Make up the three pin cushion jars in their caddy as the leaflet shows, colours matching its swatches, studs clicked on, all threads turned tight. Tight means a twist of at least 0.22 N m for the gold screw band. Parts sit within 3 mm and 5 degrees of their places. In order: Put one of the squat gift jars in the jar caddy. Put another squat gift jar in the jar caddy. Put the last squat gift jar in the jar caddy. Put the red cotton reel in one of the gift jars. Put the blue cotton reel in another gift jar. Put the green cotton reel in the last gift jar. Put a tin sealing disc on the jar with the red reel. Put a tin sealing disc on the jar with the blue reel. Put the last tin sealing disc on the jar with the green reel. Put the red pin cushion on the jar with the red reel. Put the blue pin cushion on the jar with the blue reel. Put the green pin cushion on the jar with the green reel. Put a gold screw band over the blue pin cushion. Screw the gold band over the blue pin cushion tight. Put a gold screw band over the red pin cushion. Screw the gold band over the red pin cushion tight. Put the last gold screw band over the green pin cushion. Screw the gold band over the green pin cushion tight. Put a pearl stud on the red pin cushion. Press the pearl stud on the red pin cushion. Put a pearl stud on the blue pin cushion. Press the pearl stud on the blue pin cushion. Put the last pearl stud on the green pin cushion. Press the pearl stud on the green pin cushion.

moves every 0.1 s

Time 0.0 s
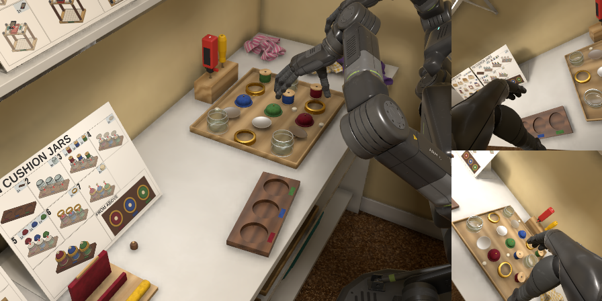C539 R592679608500600500401500515096t515488623i521606624m504606625r487607622l472604602e668680636 L548676527500600500599500485096t515512623i521394624m504394625r487393622l472396602e569644445

R500499499 L501499499
R501496499 L501496499
R502488498500500501500e505489499 L502488498e499495502
R503479498e509478498 L503479498500500501500e500489502
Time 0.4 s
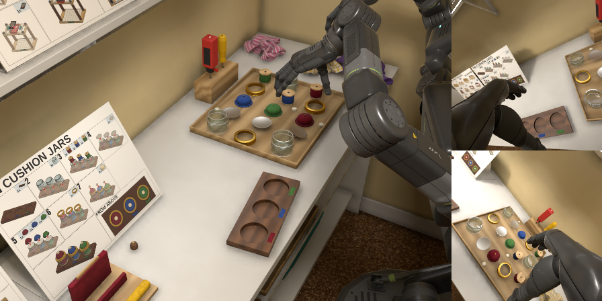C539 R592676608499600500401499514096t515488623i521606624m504606625r487607622l472604602e669678636 L549673527500600500599500485096t515512623i521394624m504394625r487393622l472396602e569643445

R503473498e512468496 L504473498e503483502
R502472498e512465495 L502473498e504483503
R500473498e510467495 L500474499e504482503
R499478499e507473498 L499478499e504482502
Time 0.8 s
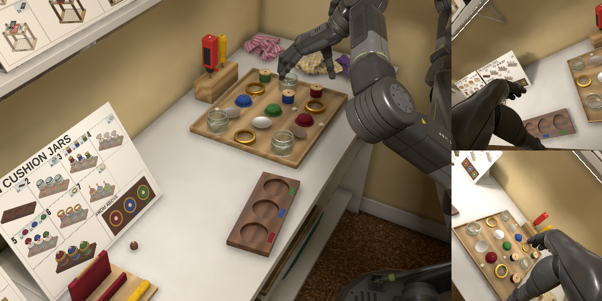C539 R593665608499600500401499514096t515488623i521606624m504606625r487607622l472604602e674663633 L550662527499600500599501485096t515512623i521394624m504394625r487393622l472396602e570636446

R499481500e506476499 L499482499e503483501
R499480500e506474499 L498481500e503482501
R498480499e505473499 L498481500e503482501
R498484498e503478501 L499485499e501484500
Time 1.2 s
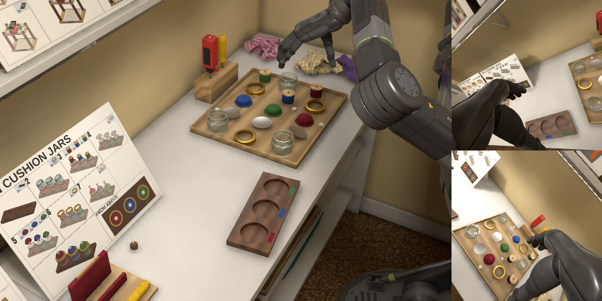C539 R592658608499600500401499515096t515488623i521606624m504606625r487607622l472604602e677652633 L549654527499600500599501485096t515512623i521394624m504394625r487393622l472396602e571628446

R498491498500500499500e501487501 L498493499500500499500
R498498499 L498499499
hold
hold
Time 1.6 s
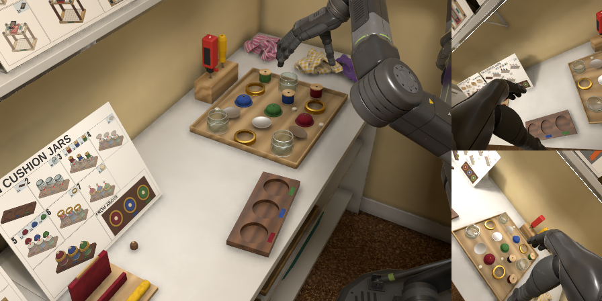C539 R592657608501600500401501514096t515488623i521606624m504606625r487607622l472604602e677648633 L548654527500600499599500485096t515512623i521394624m504394625r487393622l472396602e571626446

hold
hold
hold
R497500500501501501500
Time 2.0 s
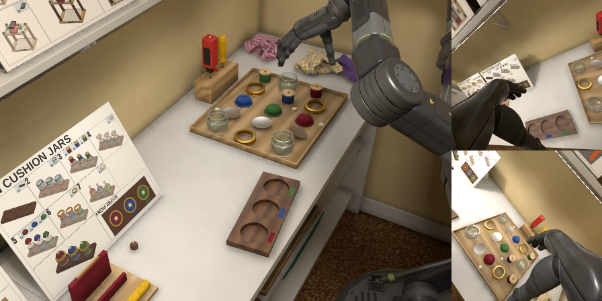C539 R592657608500600500401500515096t515488623i521606624m504606625r487607622l472604602e677648633 L549654527500600500599500485096t515512623i521394624m504394625r487393622l472396602e571626446

R493503502501503502500
R489506504501506502500
R486508505501507503500
R482509506502508505500
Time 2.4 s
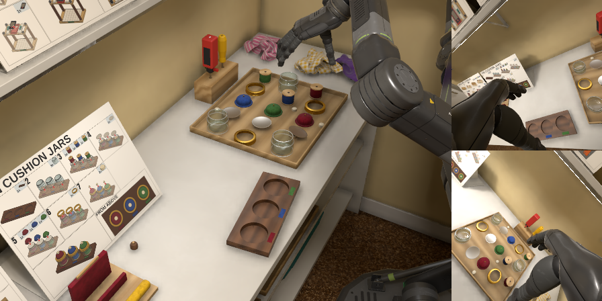C539 R588659610497600501402497521096t515488623i521606624m504606625r487607622l472604602e676648633 L549653527500600500599500485096t515512623i521394624m504394625r487393622l472396602e571626446

R479512508502509506500
R477514509503510507500
R475516508503510509500
R473517507503509510500
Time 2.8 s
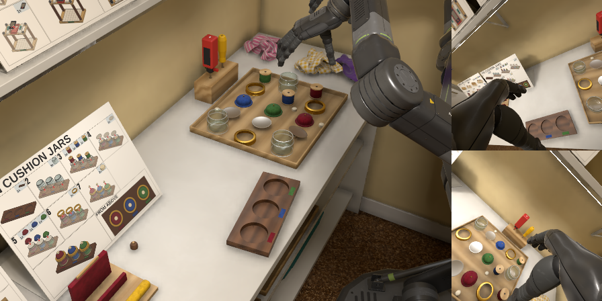C539 R577666615486599506408485536096t515488623i521606624m504606625r487607622l472604602e674648634 L549653527500600500599500485096t515512623i521394624m504394625r487393622l472396602e571626446

R472518505503508511500e492503503
R472519502503506513500e493502502
R472521497503504514500e493504503
R474522493502501514500e492507504
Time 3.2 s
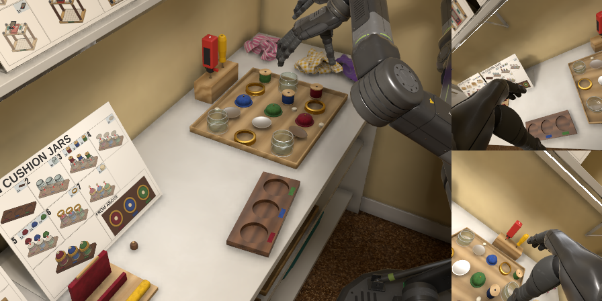C539 R566674616472595511414470542096t515488623i521606624m504606625r487607622l472604602e671649635 L549654527500600500599500485096t515512623i521394624m504394625r487393622l472396602e571626446

R476524489502498513500e491508504
R479525486502495512500e491511505
R483527486503494511500e490516505
R486527488504494510500e490519505
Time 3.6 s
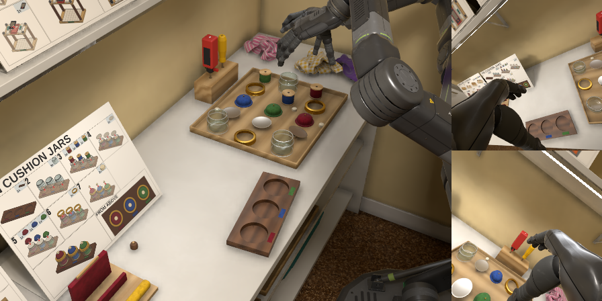C539 R556684611455589512419454536096t515488623i521606624m504606625r487607622l472604602e667653636 L548653527500600500599500485096t515512623i521394624m504394625r487393622l472396602e571626446

R489528490506495508500e490524506
R491527491508495508500e492527506
R493526491508495508500e494530505
R496525489507495508500e495530503
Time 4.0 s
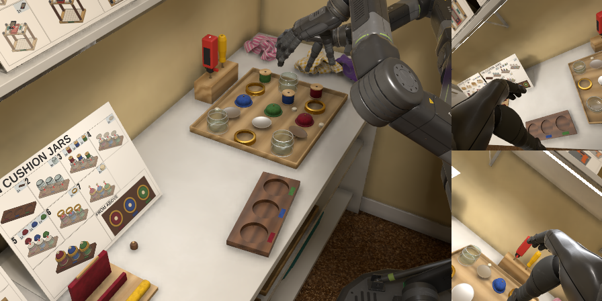C539 R552698608443580517423441524096t515488623i521606624m504606625r487607622l472604602e663664639 L548653527500600500599500485096t515512623i521394624m504394625r487393622l472396602e571626446

R499523487507495509500e498529502
R501521484506495509500e500529501
R504518483506495509500e502527500
R506516484505495509500e505525498
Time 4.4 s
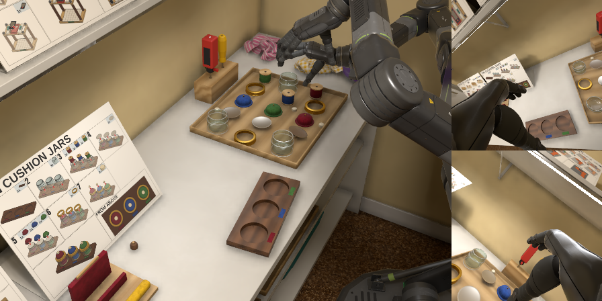C539 R552705603433572519429431514096t515488623i521606624m504606625r487607622l472604602e663676639 L548653527500600500599500485096t515512623i521394624m504394625r487393622l472396602e571626446

R508514485505496509500e507525497
R509511487505498510500e507528495
R510508490506499509500
R511507492506500509500
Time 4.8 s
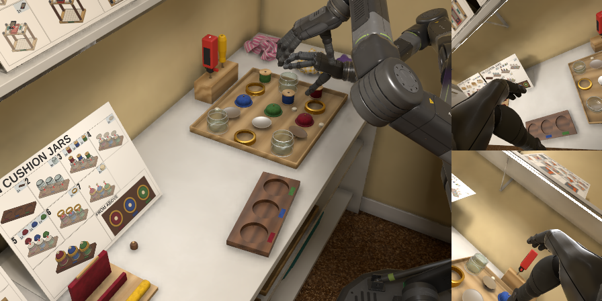C539 R556710597423560522440420505096t515488623i521606624m504606625r487607622l472604602e666686637 L549653527500600500599500485096t515512623i521394624m504394625r487393622l472396602e571626446

R511506494506502508500
R511504496506503508500
R511502497506503507500e512520492
R511502498505503506500e512516493
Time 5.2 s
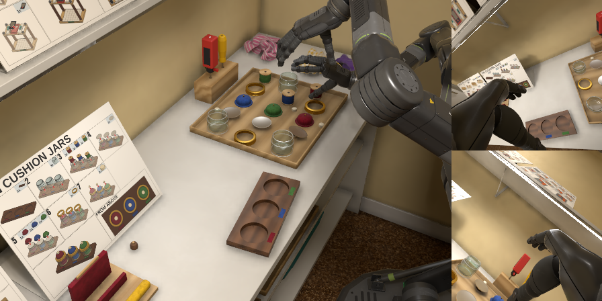C539 R560712596418550528448414501096t515488623i521606624m504606625r487607622l472604602e671696635 L549653527500600500599500485096t515512623i521394624m504394625r487393622l472396602e571626446

R511501498504503505500e511513493
R509500498503502505500
R507499498503502504500
R505500499
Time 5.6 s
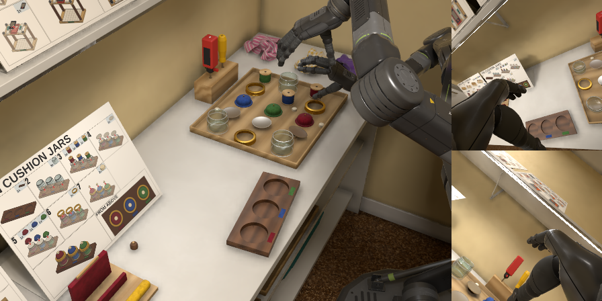C539 R564712596416542534455411498096t515488623i521606624m504606625r487607622l472604602e674700632 L549653527500600500599500485096t515512623i521394624m504394625r487393622l472396602e571626446

R503499499501501501500
R501499499
hold
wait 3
R500498498
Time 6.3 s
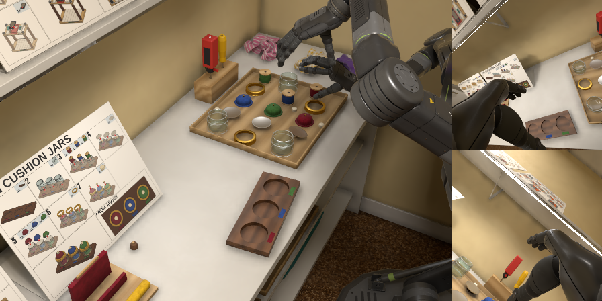C539 R565712596416541535455411498096t515488623i521606624m504606625r487607622l472604602e675701632 L549653527500600500599500485096t515512623i521394624m504394625r487393622l472396602e571626446

hold
hold
hold
R499499498e508513493
Re519531480
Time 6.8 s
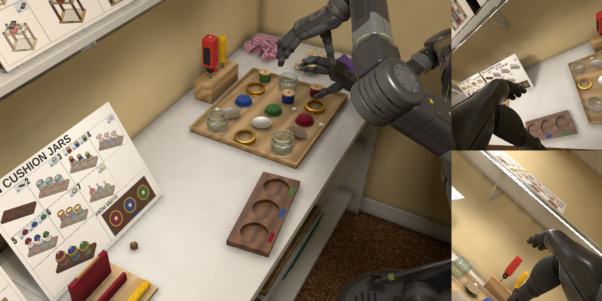C539 R565712596416541535455411498096t515488623i521606624m504606625r487607622l472604602e676703631 L549653527500600500599500485096t515512623i521394624m504394625r487393622l472396602e571626446

Re526541470
Re526542464
Re523543459
Re518541456
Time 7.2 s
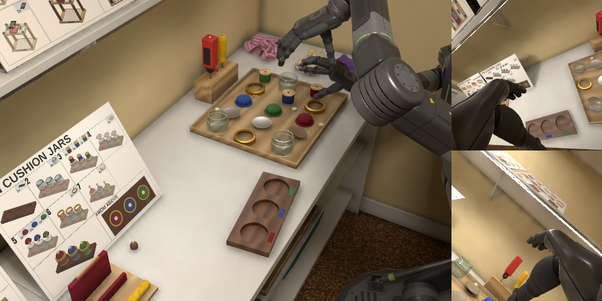C539 R565712596416541535455411498096t515488623i521606624m504606625r487607622l472604602e686720616 L549653527500600500599500485096t515512623i521394624m504394625r487393622l472396602e571626446

Re513537455
Re509533456
Re505529458
R500499500e502525461
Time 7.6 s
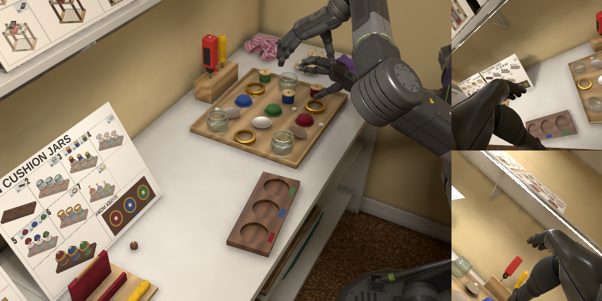C539 R565712596416541535455411498096t515488623i521606624m504606625r487607622l472604602e690734598 L549653527500600500599500485096t515512623i521394624m504394625r487393622l472396602e571626446

Re499521464
Re498518467
Re497514470
Re496512472
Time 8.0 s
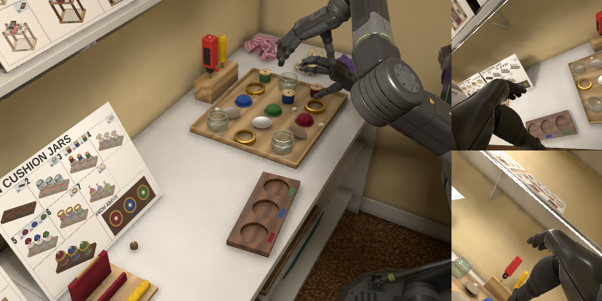C539 R565712596416541535455411498096t515488623i521606624m504606625r487607622l472604602e689742585 L549653527500600500599500485096t515512623i521394624m504394625r487393622l472396602e571626446

Re495511475
Re494510477
Re494509478
Re494507479
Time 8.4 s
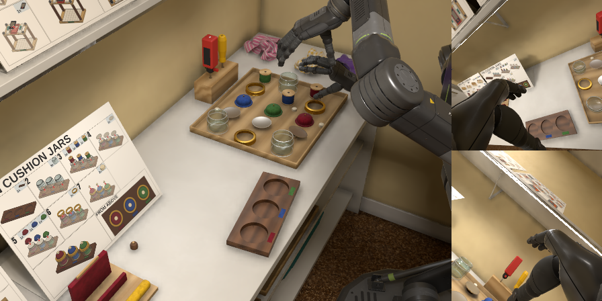C539 R565712596416541535455411498096t515488623i521606624m504606625r487607622l472604602e687746575 L549653527500600500599500485096t515512623i521394624m504394625r487393622l472396602e571626447

Re494507479
hold
hold
Re499501497
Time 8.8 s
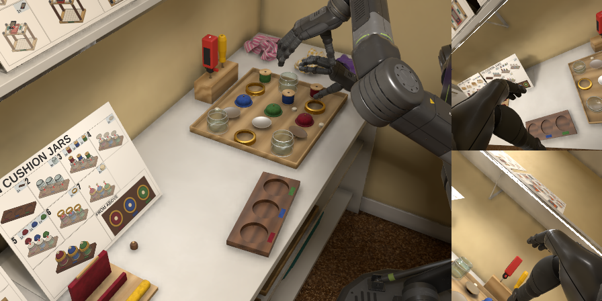C539 R565712596416541535455410498096t515488623i521606624m504606625r487607622l472604602e685748569 L549653527500600500599500485096t515512623i521394624m504394625r487393622l472396602e571626447

hold
hold
hold
B500495497
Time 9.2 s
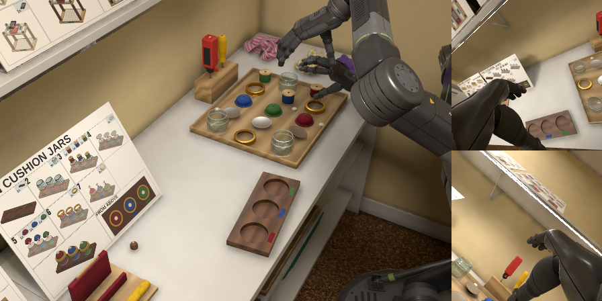C539 R565712596416541535455411498096t515488623i521606624m504606625r487607622l472604602e685748568 L549653527500600500599500485096t515512623i521394624m504394625r487393622l472396602e571626447

B501487493
R500500501 B501476488
B501467483
B501459478
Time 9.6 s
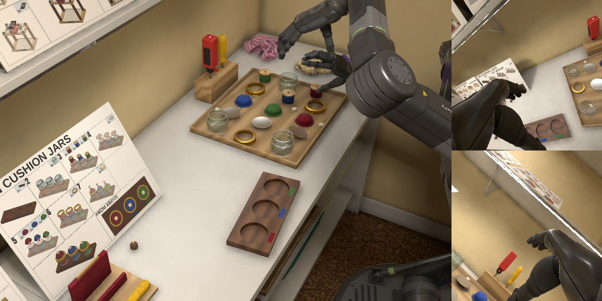C539 R569711607417541538455411499096t515488623i521606624m504606625r487607622l472604602e688748576 L550653538500600500598500482096t515512623i521394624m504394625r487393622l472396602e571626458

B502452473
B502445471
B501441469
B501438467
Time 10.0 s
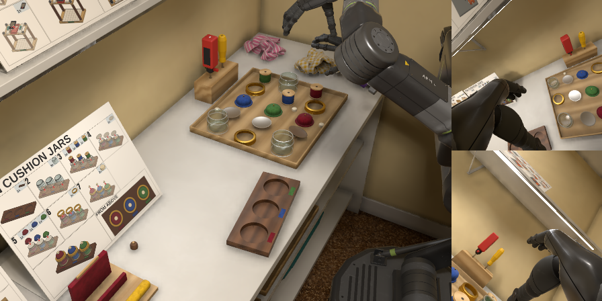C539 R580712636420541544455411503096t515488623i521606624m504606625r487607622l472604602e697748595 L556653569500600500597500474096t515512623i521394624m504394625r487393622l472396602e570626487

B501437466
B502436466
B501439467
B501443469
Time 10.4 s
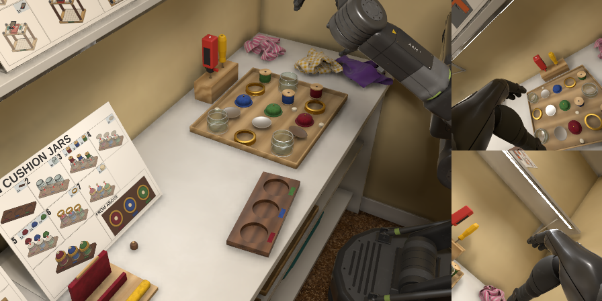C539 R598712670425541552456411508096t515488623i521606624m504606625r487607622l472604602e710748617 L568654606500600499594500465096t515512623i521394624m504394625r487393622l472396602e573626522

B501448472
B502455476
R499498497501500500500 B502462480
B501471484
